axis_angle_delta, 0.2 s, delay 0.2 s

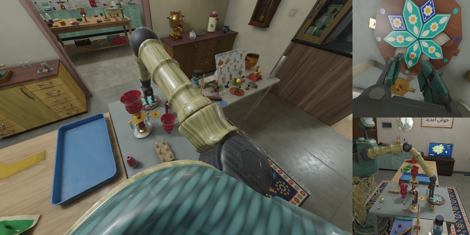R 855 -515 69, 0 0 -100, -29 -96 0, 47. Base. Head -48 49. Camera 103 -58 816, 44 -48 -76, -74 -67 0

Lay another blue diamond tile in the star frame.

position: -2.4 -1.0 9.4; rotation: 0.00 -0.04 1.00 3.5
base: 0.0 0.0 0.0
